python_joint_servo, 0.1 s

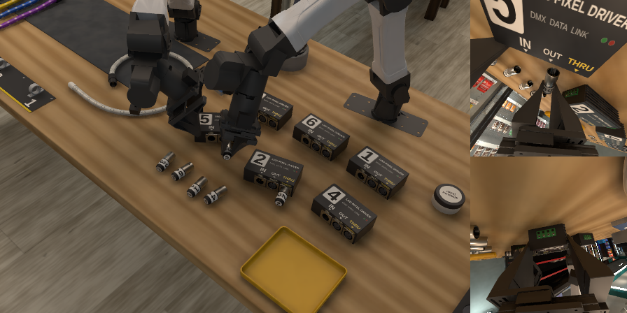R joints 26 33 87 64 45 -96, 373 -44 32, -36 62 -70, -86 -50 0, 65. L joints 36 19 104 34 107 67, 411 62 35, 47 3 -88, -51 83 -25, 18. Camera 1042 437 794, -60 -34 -73, -53 85 4
right.servo_j([0.460, 0.575, 1.518, 1.121, 0.778, -1.669])
right.gripper.move(0.065)
left.servo_j([0.623, 0.332, 1.817, 0.595, 1.872, 1.166])
left.gripper.move(0.018)

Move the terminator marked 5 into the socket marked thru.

right.servo_j([0.460, 0.578, 1.513, 1.126, 0.778, -1.670])
right.gripper.move(0.055)
left.servo_j([0.616, 0.313, 1.850, 0.610, 1.823, 1.158])
left.gripper.move(0.008)
